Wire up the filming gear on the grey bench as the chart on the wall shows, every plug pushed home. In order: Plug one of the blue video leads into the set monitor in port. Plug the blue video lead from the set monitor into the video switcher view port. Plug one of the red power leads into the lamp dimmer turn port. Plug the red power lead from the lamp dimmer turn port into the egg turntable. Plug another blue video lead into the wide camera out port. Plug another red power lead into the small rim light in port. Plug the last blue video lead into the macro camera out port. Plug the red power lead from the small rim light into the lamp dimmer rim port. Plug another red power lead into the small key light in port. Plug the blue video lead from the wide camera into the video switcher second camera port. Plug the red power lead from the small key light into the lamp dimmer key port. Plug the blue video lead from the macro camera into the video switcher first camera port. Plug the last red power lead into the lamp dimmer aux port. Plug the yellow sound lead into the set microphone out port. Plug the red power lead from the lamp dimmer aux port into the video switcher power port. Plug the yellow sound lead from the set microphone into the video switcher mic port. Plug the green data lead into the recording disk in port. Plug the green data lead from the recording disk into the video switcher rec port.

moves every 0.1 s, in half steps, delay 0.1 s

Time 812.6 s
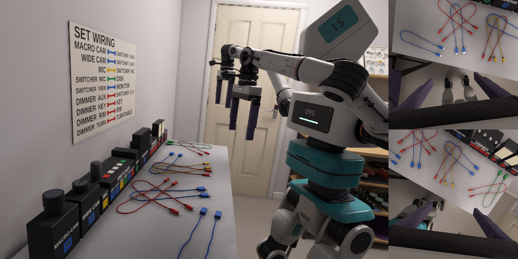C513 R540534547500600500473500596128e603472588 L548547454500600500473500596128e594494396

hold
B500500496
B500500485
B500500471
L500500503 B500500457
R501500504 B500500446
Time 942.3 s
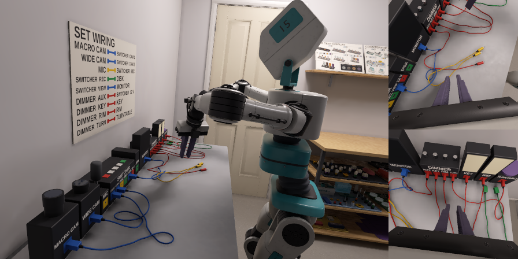C513 R493589568462592506515500599022e574512612 L498587492485593532591500542021e524515398

R593488578500504497500 L534506572500564500500e468500560
R594488580500506497500 L532506570500564500500e469504565
R587490575 L534506569500562500500
R578490567500504497500 L535506570499562501500
R562492555 L534508569499564501500
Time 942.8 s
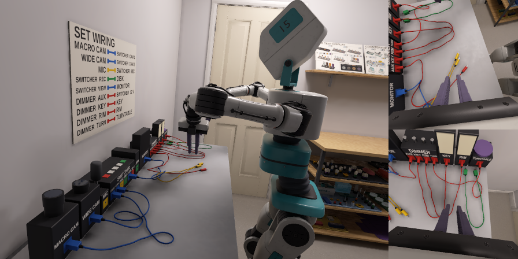C513 R519585591462592507519500598022e603513628 L509589514509594534597500476021e515516415

R543496537 L534510569501562501500
R523498520 L533516567501552501500
L530528564500538500500e493514583
R501500501 L524530554500522500500e497514564
L515526535e499516535
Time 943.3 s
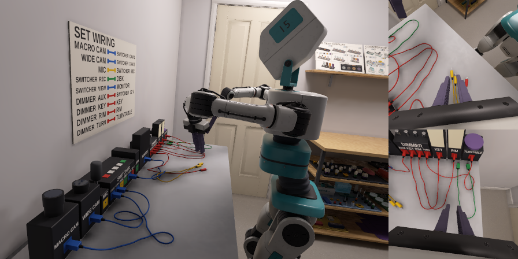C513 R527584598463593507520500598022e617517631 L518594532523594525575499434021e511521439

L507516517e500508516
hold
hold
L499498501
L500500500
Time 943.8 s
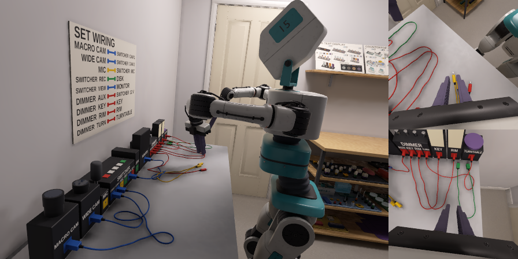C513 R527584598463593507520500598022e617517631 L519597536523594525574500433021e511523445

hold
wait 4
L503512503
L507524507
L511534512500498500500
L512540513
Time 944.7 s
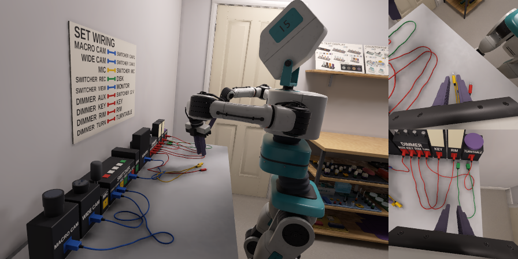C513 R527584598464593507520500598022e617517631 L520600537523594525574500433021e511525446

L512544511
L508544509
L505538506500498500500
L501528501e501508507
L500516500
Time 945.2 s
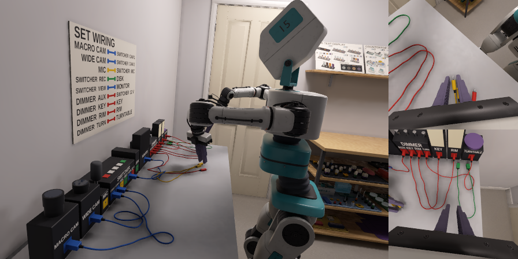C513 R527584598464593507520500598022e616517631 L523611539523594525575500434021e511531449

L499508499
L496504496
L492500491
L487500485
L485500484
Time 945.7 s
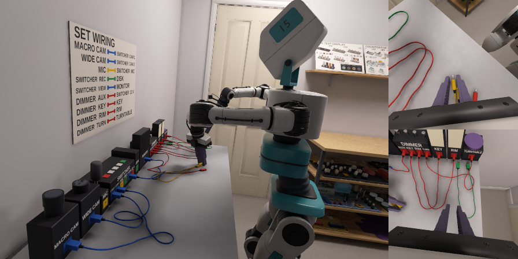C513 R528584598464593507520500598022e616517631 L522613539522594526576500435021e511532448

L488500487
L491502490
L495504494
L497506497
hold
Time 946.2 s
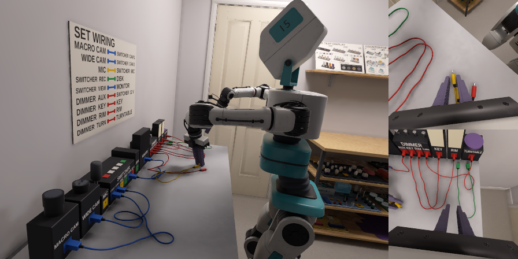C513 R528584598463593507520500598022e617517631 L519613536523594526575500434021e511532445

hold
L497504497
L496502496
L495504494
L496506496
hold
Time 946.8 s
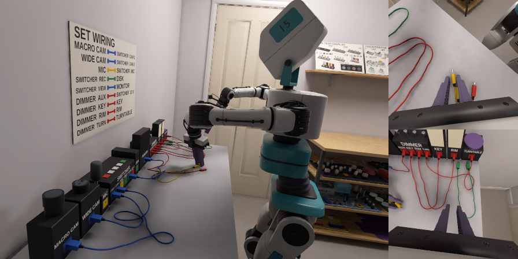C513 R528584598463593507520500598022e616517631 L519613535523594526575500434021e511532445

hold
L497506497499500501479
hold
hold
L497506497
hold
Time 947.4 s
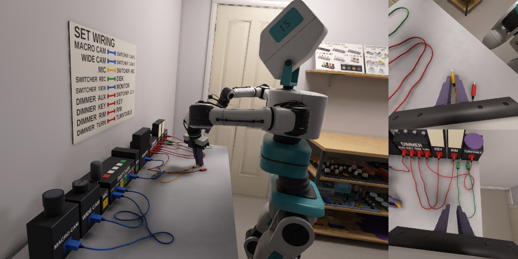C513 R528584598463593507520500598022e616517631 L519613535522594526575500434012e511532445

hold
L499496499
L499480499
L499452490500494500500
L500426473500486500500e500450457
L503428449501474499500e503444431
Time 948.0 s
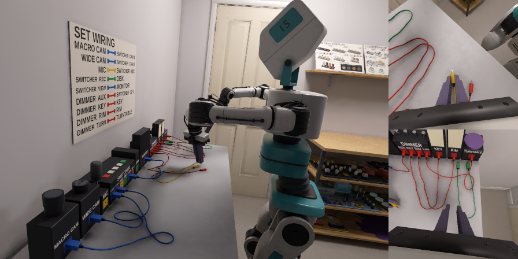C513 R527584598464593507520500598022e616517631 L518608534522594526577500436012e510529443

Re500498500 L505450424501462499500e512458404
L504468408499454499500
L505476403499450499500
L503482401499450499500
L499484402499450499500
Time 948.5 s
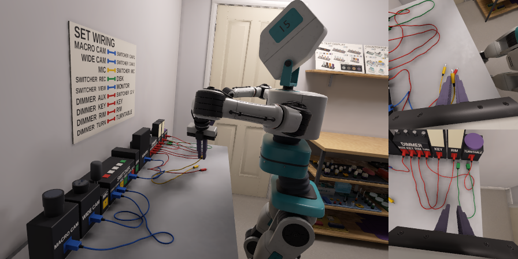C513 R527584598464593507520500598022e617516631 L519595513510594533595501468012e514518417

L493488402499448499500e553490400
L488494401499448499500
L485498401499448499500
L481502400499448499500
L479502401499446499500
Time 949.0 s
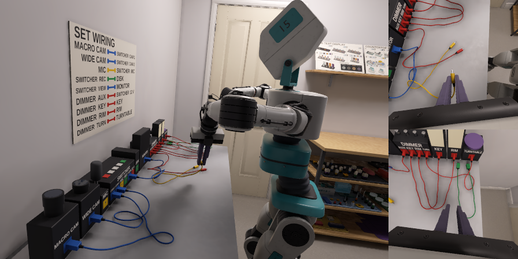C513 R527584598463593507520500598022e617516631 L517592486494594535599500517012e530518389

L478500399497446500500
L478500399497448500500
L476500401499448499500
L468502400499450499500
L458502401497452500500
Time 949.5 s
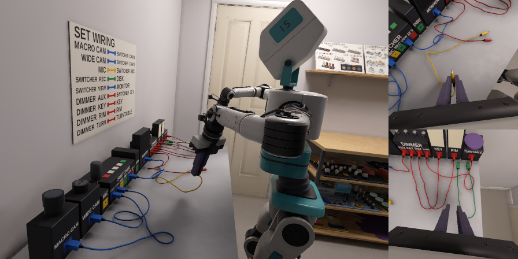C513 R527584598463593507520500598022e617516631 L510592456477594526575499566012e553525370

L451500402497456500500
L444500403500458500500
L441500403500458500500
L439500404499458501500e521510497
L453506411499460501500e519512497
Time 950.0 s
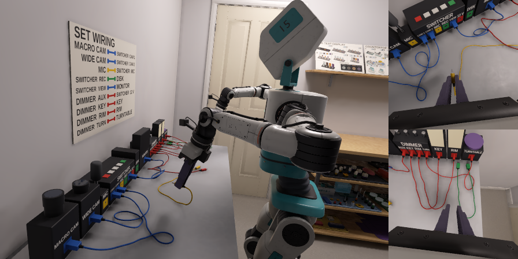C513 R527584598463593507520500598022e617516631 L496592429469594515541499591012e568529365

L477514419499460501500e527514495
L465518443499466501500
L422514475499480501500
L390512499499490499500
L378512507499492499500
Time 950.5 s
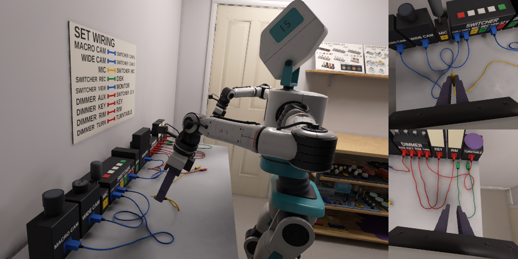C513 R528584598463593507520500598022e617516631 L480596414466594505514499599012e566530365

L388520509
L403532508500498503500
L426538507e445490538
L453532507500500503500
L476518506
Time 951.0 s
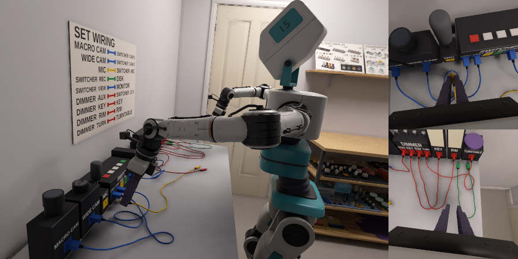C513 R527584598464593508520500598022e616516631 L454603415467594504510500599012e542524377

L493508501
hold
hold
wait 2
L493500498500500503500
L485500498500500506500
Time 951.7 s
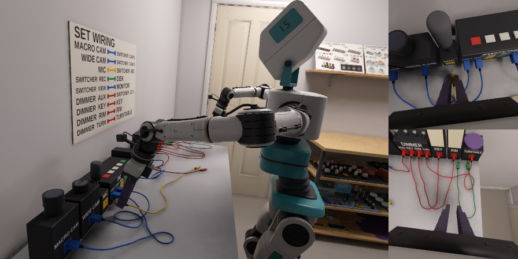C513 R527584598463593507520500598022e617516631 L452605416466594504510500599012e540524379

L483502499
L484500500
L486500502
L484500500
L481500503
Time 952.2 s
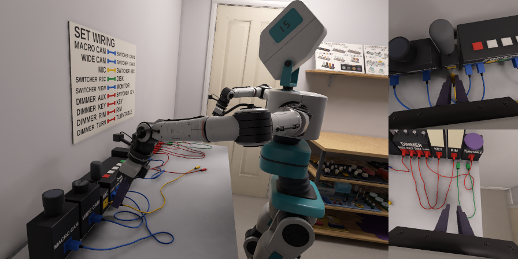C513 R527584598464593507520500598022e617516631 L448605416464593503510500599012e538524381

L476498503
L471498504501500501500
L466498504
L470498502
L481498503
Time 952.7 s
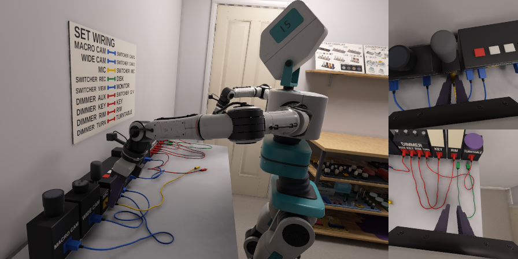C513 R528584598463593507520500598022e617516631 L444605416466594504510500599012e534524385

L493500501
L503500500
L506500500
hold
hold
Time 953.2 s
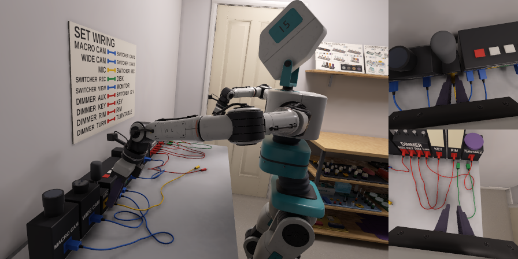C513 R527584598464593507520500598022e617516631 L444605416463593504510500599012e535524383

L500498500500500500500
hold
hold
hold
L500500500
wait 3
L500500500500500500510
hold
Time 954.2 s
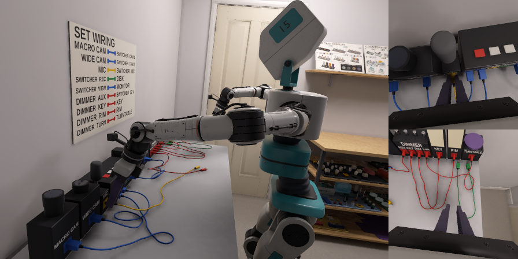C513 R527584598464593507520500598022e617516631 L444605416464593504510500599012e535524383

hold
hold
hold
L507490499
L514474498
L528458513500510500500
